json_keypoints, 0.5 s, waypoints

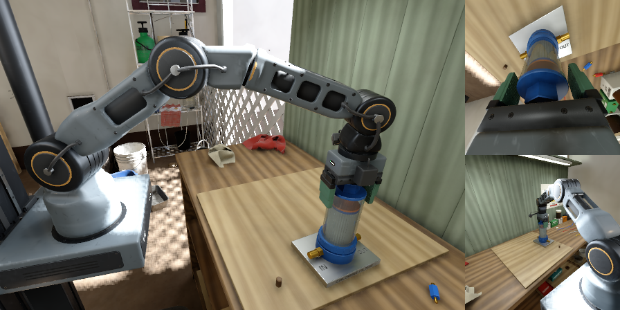R 627 -158 188, 0 1 -100, 100 -7 0, 83. Base. Camera 293 -525 497, 20 88 -43, 97 -22 -1
{"arm": {"points": [626.9, -158.8, 307.7, 575.5, -153.7, 187.8, 678.1, -161.4, 187.6]}, "base": [0.0, 0.0, 0.000]}

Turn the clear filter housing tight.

{"arm": {"points": [627.0, -158.9, 307.6, 586.5, -154.2, 187.6, 667.2, -161.0, 187.5]}, "base": [0.2, 0.0, 0.000]}
